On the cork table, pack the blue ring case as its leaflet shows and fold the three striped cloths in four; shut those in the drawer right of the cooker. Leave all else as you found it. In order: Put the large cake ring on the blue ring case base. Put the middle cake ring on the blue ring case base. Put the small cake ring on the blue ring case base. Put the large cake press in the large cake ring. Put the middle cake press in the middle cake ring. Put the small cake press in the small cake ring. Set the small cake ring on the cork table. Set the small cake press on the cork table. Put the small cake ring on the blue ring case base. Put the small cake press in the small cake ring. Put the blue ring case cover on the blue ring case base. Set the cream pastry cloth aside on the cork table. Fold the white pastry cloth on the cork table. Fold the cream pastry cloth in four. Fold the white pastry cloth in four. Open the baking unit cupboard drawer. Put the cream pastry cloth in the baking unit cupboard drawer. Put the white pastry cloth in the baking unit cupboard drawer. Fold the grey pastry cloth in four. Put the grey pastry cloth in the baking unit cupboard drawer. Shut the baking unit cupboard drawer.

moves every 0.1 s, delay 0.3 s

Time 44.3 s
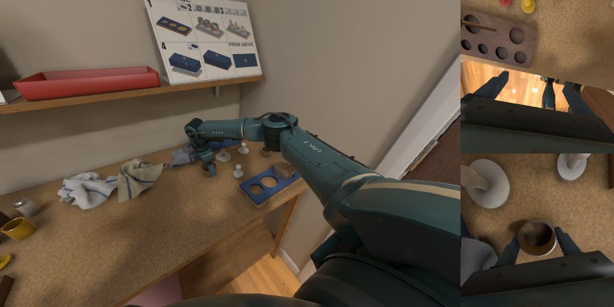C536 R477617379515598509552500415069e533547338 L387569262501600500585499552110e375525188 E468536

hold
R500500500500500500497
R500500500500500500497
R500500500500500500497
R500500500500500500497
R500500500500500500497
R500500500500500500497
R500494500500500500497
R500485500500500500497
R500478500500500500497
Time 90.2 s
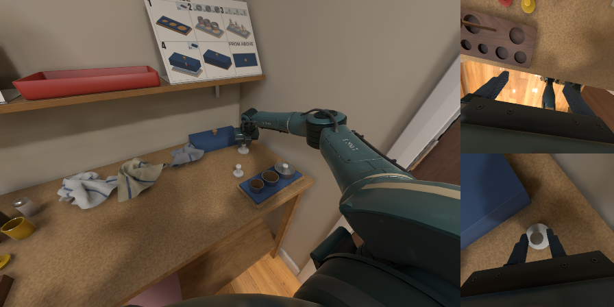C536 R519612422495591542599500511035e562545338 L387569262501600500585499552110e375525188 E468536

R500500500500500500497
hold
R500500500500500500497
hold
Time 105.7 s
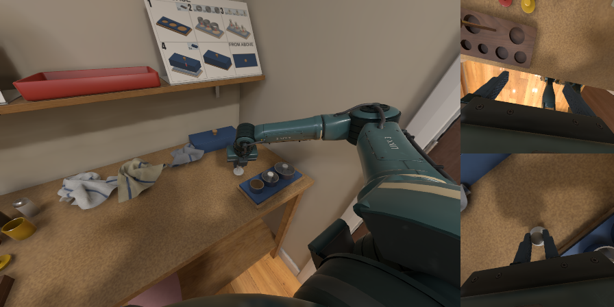C536 R510607377495591542599500511023e582539330 L387569262501600500585499552110e375525188 E468536

R503482495500500500497
R506486489500500500497
R511490483
R514495478e517498489
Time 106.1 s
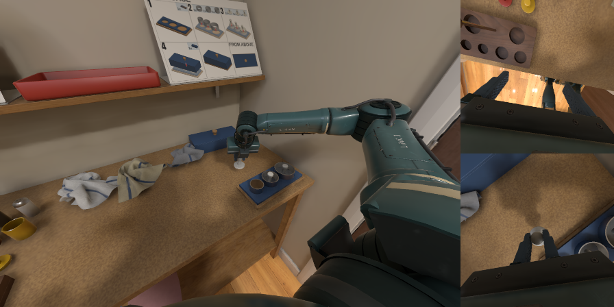C536 R511597376495591542599500511023e585536329 L387569262501600500585499552110e375525188 E468536

R516498475500500500497
R517500472500500500497
R518501471500500500497
R517501473
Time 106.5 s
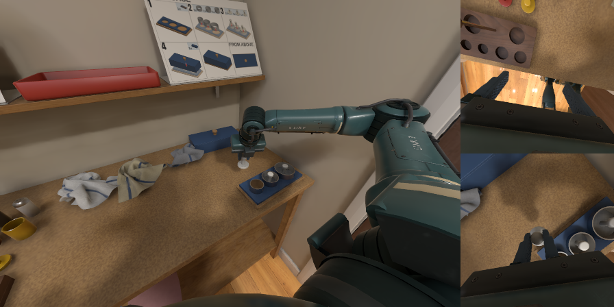C536 R516593368495590542599500511023e592535324 L387569262501600500585499552110e375525188 E468536

R515502476499500500497
R512505481499500499497
R508508488500500499497
R504510494500500500497
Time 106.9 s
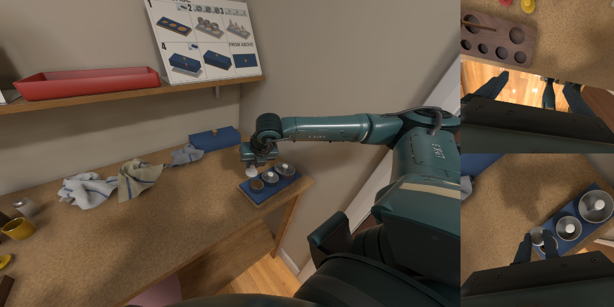C536 R523593356495590543599500511023e601538317 L387570262501600500585499552110e375525188 E468536

R502510497499500500497
R501509499
R500506500500500500497
R499503501500500500497
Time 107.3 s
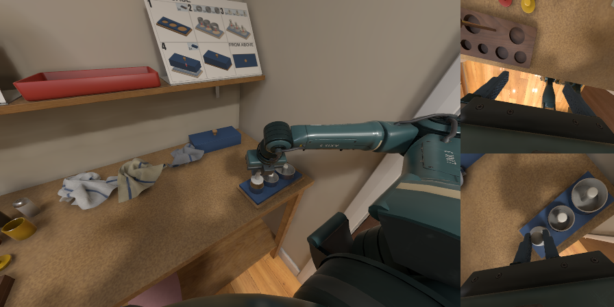C536 R526596352495590542599500511023e603540315 L387570262501600500585499552110e375525188 E468536

hold
R500500500
R501500500500500500497
R500500500500500500497
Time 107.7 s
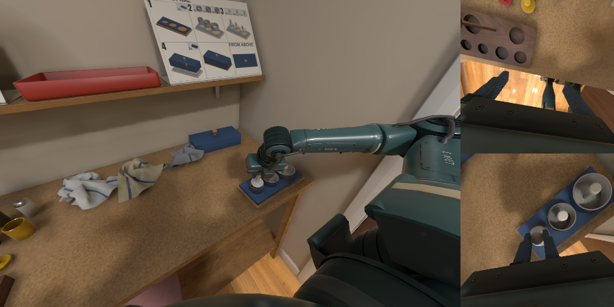C536 R526599352495591542599500511023e603540316 L387570262501600500585499552110e375525188 E468536

R500500500500500500497
hold
hold
R500501500500500500497
R500502501500500500497
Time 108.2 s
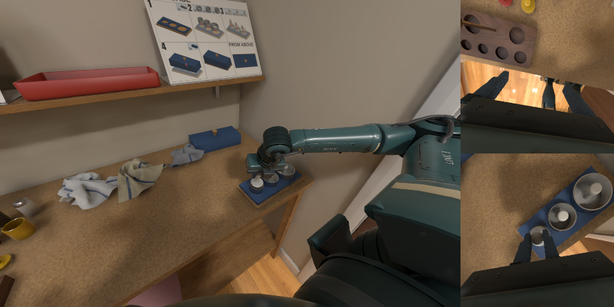C536 R526599352495591542599500511023e603540315 L387570262501600500585499552110e375525188 E468536

R500502501500500500497
R500502500500500500497
R500503500500500500497
R500504500
R500505500500500500497
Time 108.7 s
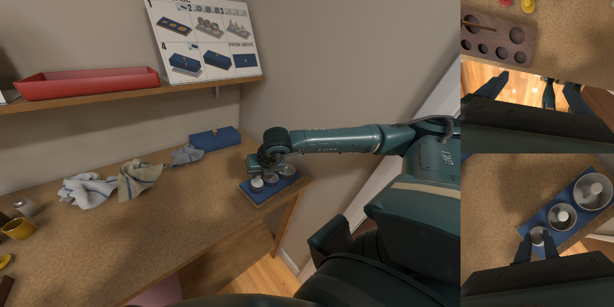C536 R526599352495591542599500511023e603540315 L387570262501600500585499552110e375525188 E468536

R500505500500500500497
R500504500500500500497
R500505500500500500497
R500506500500500500497
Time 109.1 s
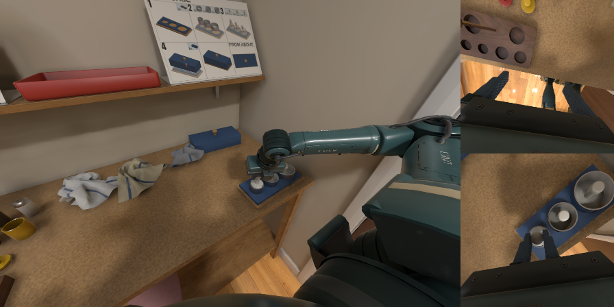C536 R526601352495591542599500511023e603541316 L387570262501600500585499552110e375525188 E468536

R500507500500500500497
R500507500500500500497
R500507500
R500507500500500500497
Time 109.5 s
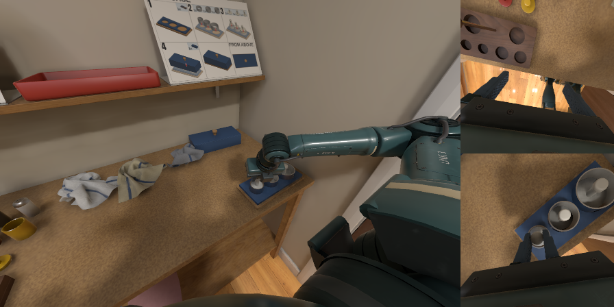C536 R526604352495591542599500512023e602541316 L387570262501600500585499552110e375525188 E468536

R500507500500500500497
R500507500
R500505500500500501497
R500503500500500501497
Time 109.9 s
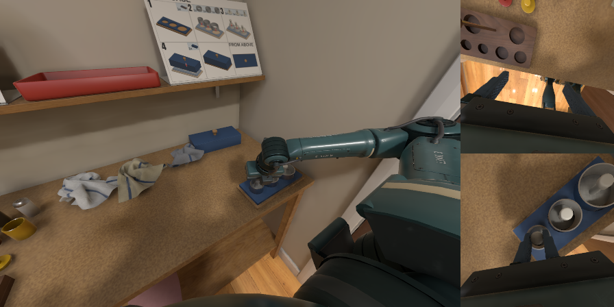C536 R526607352495591542599500511023e602542316 L387570262501600500585499552110e375525188 E468536

R500501500500500500497
R500500500500500500497
R500500500500500500497
R500500500500500500510
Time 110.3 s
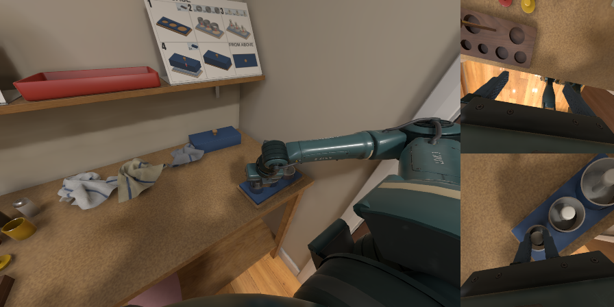C536 R526609352495591542599501512023e602542316 L387570262501600500585499552110e375525188 E468536

R500500500500500500507
hold
hold
hold
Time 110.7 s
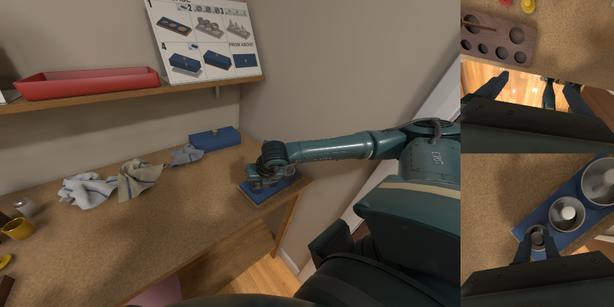C536 R526609352495591542599500512026e602542316 L387570262501600500585499552110e375525188 E468536

hold
R500491500
R499483501
R499480501
R499481502
R497483505
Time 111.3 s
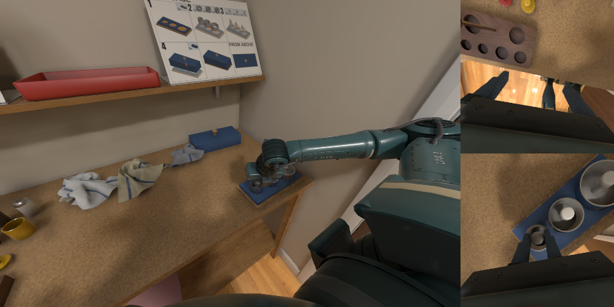C536 R526605352495591542599501511027e602541316 L387570262501600500585499552110e375525188 E468536

R495484510501500500506
R491488516503499500500e492492507
R487491523506499501508
R483494529507498501500
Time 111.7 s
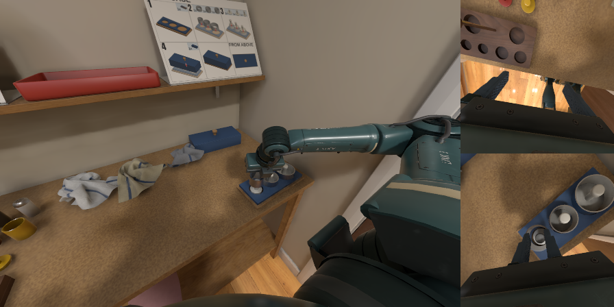C536 R525598354495591542599500512027e602540317 L387570262501600500585499552110e375525188 E468536

R482497531507498501510
R481497533507498501500
R481497533507498502512
R482497533507498502500
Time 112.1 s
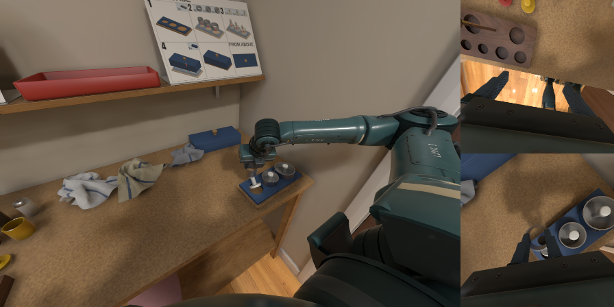C536 R518595366493586550599500514030e596537322 L387569262501600500585499552110e375525188 E468536

R482496532507498501514
R481496532507498501500
R481496532508498502517e482496510
R482497533508498502500
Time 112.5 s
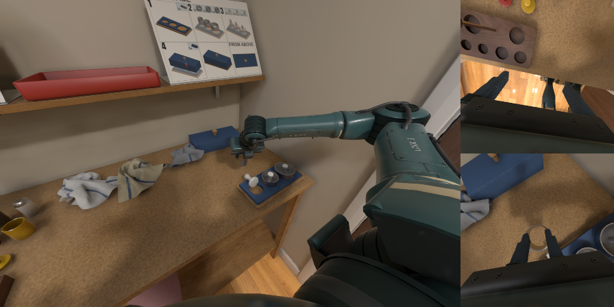C536 R510594380490581558599501517031e588537327 L387569262501600500585499552110e375525188 E468536

R482496533507498501520
R481496532507498501500
R481496532507497502523
R482497532507498502500
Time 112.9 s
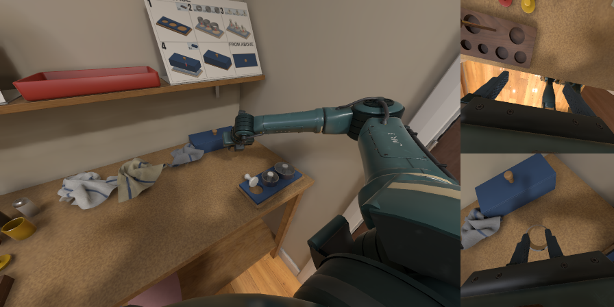C536 R502592394486574566598501520031e579536332 L387569262501600500585499552110e375525188 E468536

R482497532507498501526
R481497532507498501500
R482496532508498502528
R483497530508498502500
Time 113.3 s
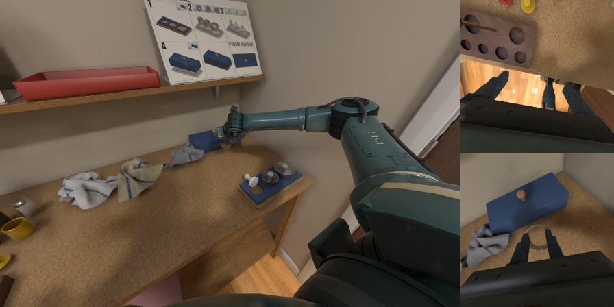C536 R495591406483568571597501523031e573537334 L387569262501600500585499552110e375525188 E468536

R485499528507498501500
R488502523
R492504518
R495506514
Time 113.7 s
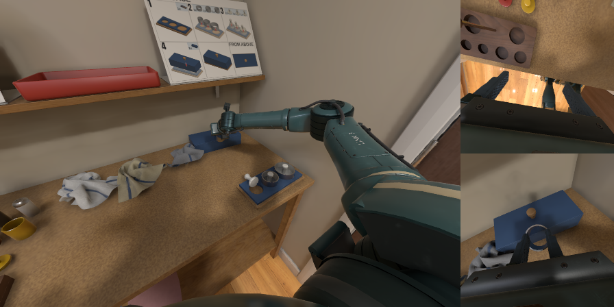C536 R487590419479559578597500526032e563539337 L387569262501600500585499552110e375525188 E468536

R496507512
R496508511
R496508510
R497510510
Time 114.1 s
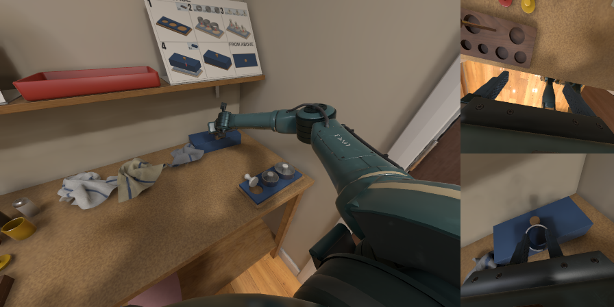C536 R484592428479558579596500526032e553542339 L387569262501600500585499552110e375525188 E468536

R498512510500500500500
R498513508
R499514506
R500514505
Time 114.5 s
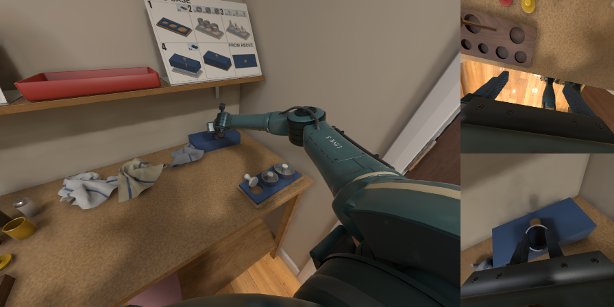C536 R482593431478557579596500526032e550543340 L387569262501600500585499552110e375525189 E468536

hold
hold
hold
hold
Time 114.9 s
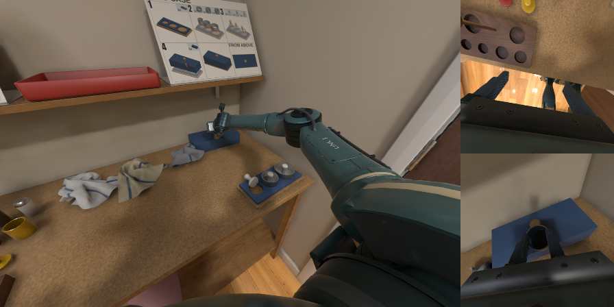C536 R482594433478557580596500526048e548544339 L387569262501600500585499552110e375525189 E468536

hold
hold
R501500500500500500497
R502501501
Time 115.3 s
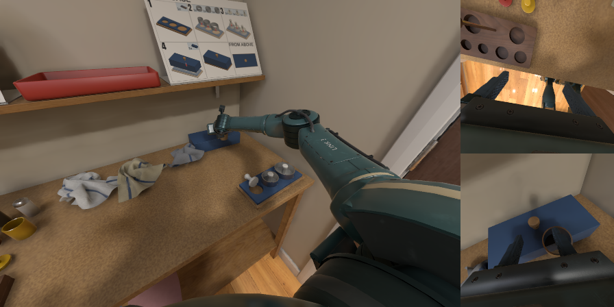C536 R482596433478557579596500526059e547545339 L387569262501600500585499552110e375525189 E468536

R502501502500500500497
R502501502500500500497
R502501502
R502501502500500500497
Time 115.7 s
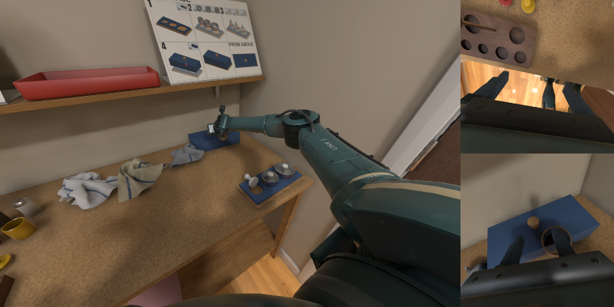C536 R483596433478557579596500526056e547545339 L387569262501600500585499552110e375525188 E468536

R502501502
R502501502500500500497
R502501502
R501501502500500500497
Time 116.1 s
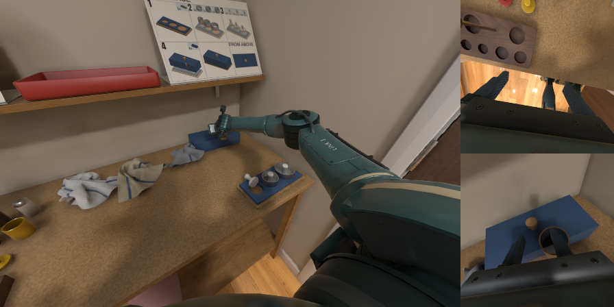C536 R483597434478557579596500527050e547546339 L387569262501600500585499552110e375525188 E468536

R501501501
R500501500500500500497
R500500500
R500500500500500500497
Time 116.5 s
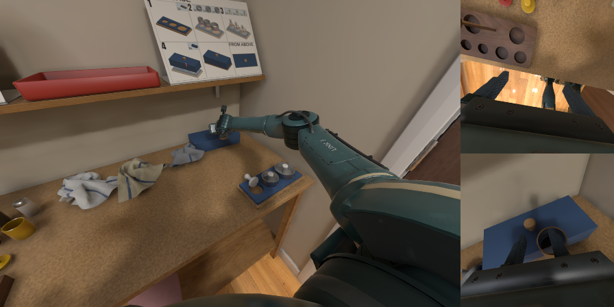C536 R484597435478557579596500527044e547546339 L387569262501600500585499552110e375525188 E468536

hold
R500500500500500500497
hold
R500500500500500500497
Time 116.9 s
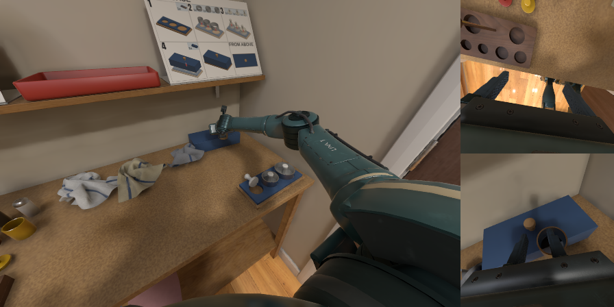C536 R484597435478557579596500527038e547546339 L387569262501600500585499552110e375525188 E468536

hold
R500500500500500500497
hold
R500500500500500500497
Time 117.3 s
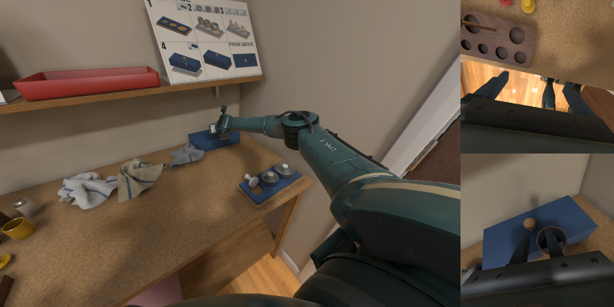C536 R484597435478557579596500527032e547546339 L387569262501600500585499552110e375525188 E468536

hold
R500500500500500500497
hold
R500500500500500500497
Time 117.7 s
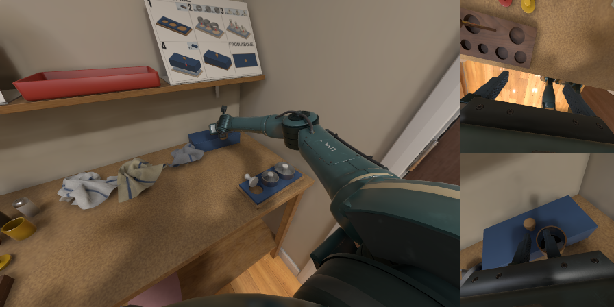C536 R484597435478557579596500527026e547546339 L387569262501600500585499552110e375525188 E468536

hold
R500500500500500500497
hold
R500500500500500500497
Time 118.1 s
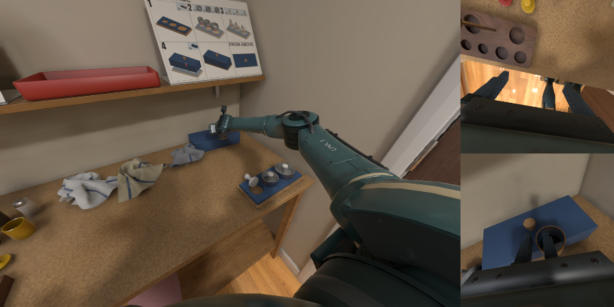C536 R484597435478557579596500527020e547546339 L387569262501600500585499552110e375525188 E468536

hold
R500500500500500500497
hold
R500500500500500500497
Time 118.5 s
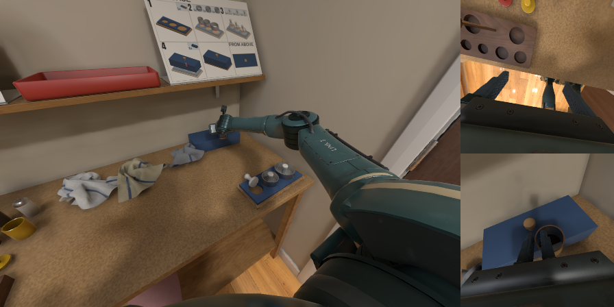C536 R484597435478557579596500527014e547546339 L387569262501600500585499552110e375525188 E468536

hold
hold
R500500500500500500497
hold
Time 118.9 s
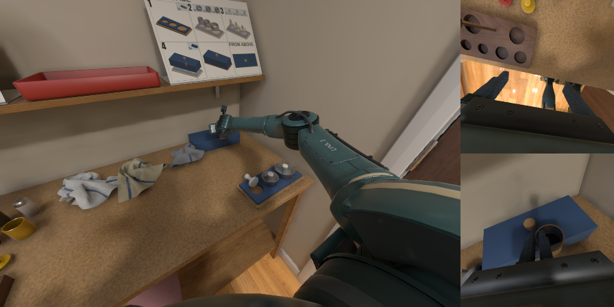C536 R484597435478557579596500527009e547546339 L387569262501600500585499552110e375525188 E468536

hold
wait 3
R501496499
R502493498
R502491495
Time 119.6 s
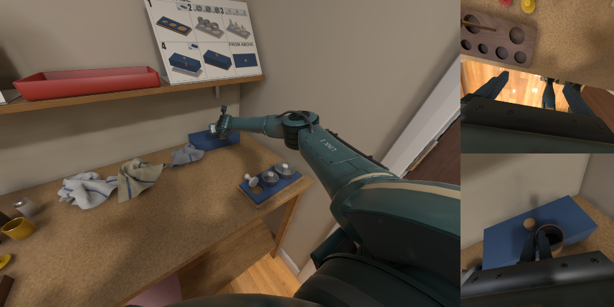C536 R484597435478557579596500527008e547546339 L387569262501600500585499552110e375525188 E468536

R502493492
R503495487
R504497482e518492499
R505498478e519491498
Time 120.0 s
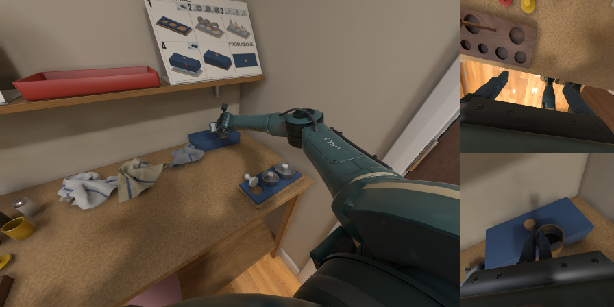C536 R485594433478557579596500527008e550544339 L387569262501600500585499552110e375525188 E468536

R505499476
R505500474
R505500474
R503500475
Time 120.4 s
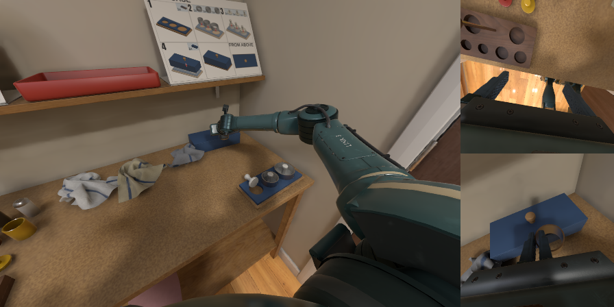C536 R487593424478557579596500526008e558541338 L387570262501600500585499552110e375525188 E468536

R501502475
R497503474
R494505474
R491506474
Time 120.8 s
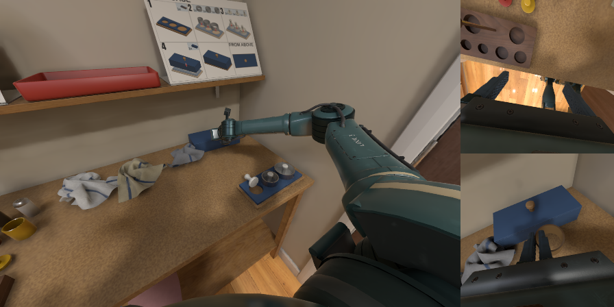C536 R488593414478557579596500527008e564541337 L387570262501600500585499552110e375525188 E468536

R489506474
R488506473
R488507473
R488507473
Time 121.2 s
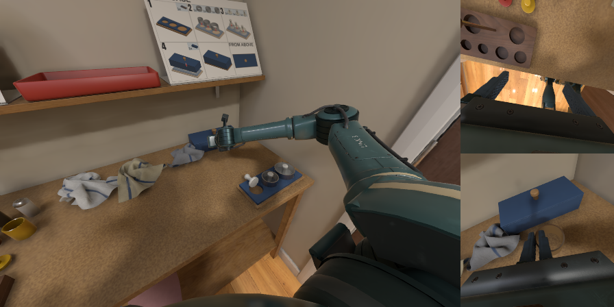C536 R485596402478557579596500526008e566542337 L387570262501600500585499552110e375525188 E468536

R488506474
R488506474
R488507474
R488507474
